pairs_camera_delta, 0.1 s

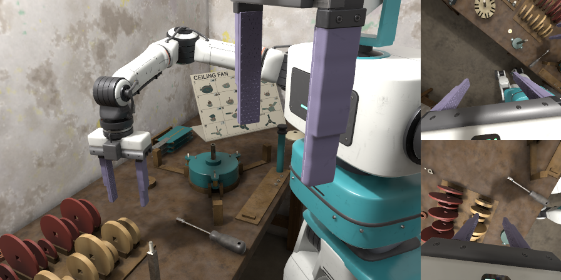R -193 136 812, 3 91 41, 97 8 -25, 70. L 64 -4 330, 3 91 41, -30 -39 87, 128. Base. Camera 626, -3 -91 -41

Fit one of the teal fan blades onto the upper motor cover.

R: position x=-1 y=-9 z=+27 rotation rx=+0.6 ry=+0.7 rz=+0.2 grip=-31 | L: position x=+0 y=+0 z=+0 | base forward=+0 left=+0 turn_left=+0.0
